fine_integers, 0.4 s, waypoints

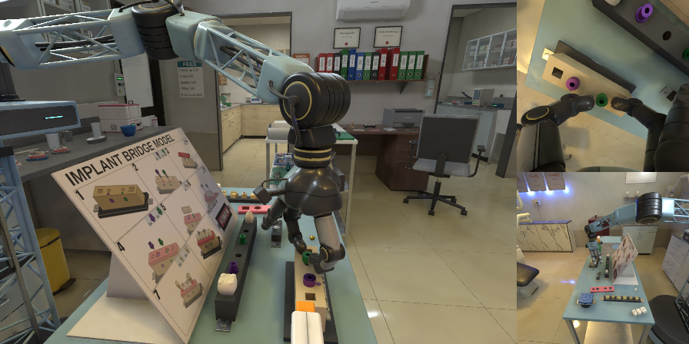R 899 -37 929, 0 0 -100, -57 82 0, 25, tips 0 -25 158, 30 124 157, 0 23 160, -30 125 157. Camera 916 -481 1224, -23 93 -29, 97 23 -1
89861,-3718,92865,-9382,29959,-60,2548,0,-2548,15770,3034,12425,15746,0,2330,16027,-3034,12481,15674

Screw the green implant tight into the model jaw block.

89861,-3719,92865,-8262,30289,-64,1450,0,-2048,15770,3034,12446,15641,0,1711,16026,-3034,12395,15712
